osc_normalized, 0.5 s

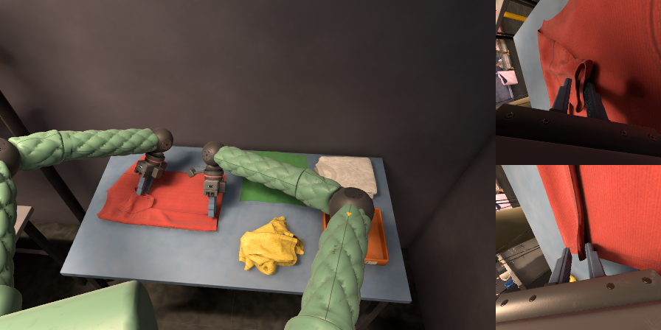R 695 12 35, -66 0 -75, 75 1 -66, 24. L 763 283 34, -57 33 -75, 65 -38 -66, 24. Base. Camera 57 -187 1097, 63 7 -77, 10 -100 -1

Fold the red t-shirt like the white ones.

[0.280, 0.000, 0.048, 0.003, -0.234, 0.001, 0.50, 0.280, -0.117, 0.068, -0.148, -0.232, 0.000, 0.47, 0.000, 0.000, 0.000]
